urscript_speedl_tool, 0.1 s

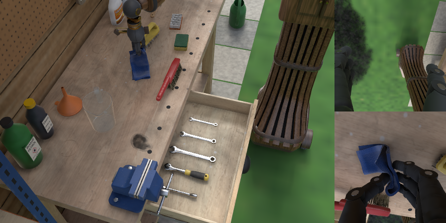R -182 1085 1228, 2 100 2, -6 -2 100, 5, tips 0 -10 145, 23 13 147, 0 13 147, -23 13 147. L 860 896 853, 0 100 0, -95 0 32, 126, tips 0 76 145, 23 -74 147, 0 -74 147, -23 -74 147. Camera 1350, -4 78 62, 100 5 0

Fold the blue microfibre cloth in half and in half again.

speedl(in_tool([0.000, 0.077, 0.072, -0.18, -0.01, 0.05]), a=5) # right
rq_move(255) # right
set_thumb([0.000, 0.000, 0.000]) # right
set_index([0.000, 0.000, 0.000]) # right
set_middle([0.000, 0.000, 0.000]) # right
set_ring([0.000, 0.000, 0.000]) # right
speedl(in_tool([0.000, 0.000, 0.000, 0.00, 0.00, 0.00]), a=5) # left
rq_move(0) # left
set_thumb([0.000, 0.000, 0.000]) # left
set_index([0.000, 0.000, 0.000]) # left
set_middle([0.000, 0.000, 0.000]) # left
set_ring([0.000, 0.000, 0.000]) # left
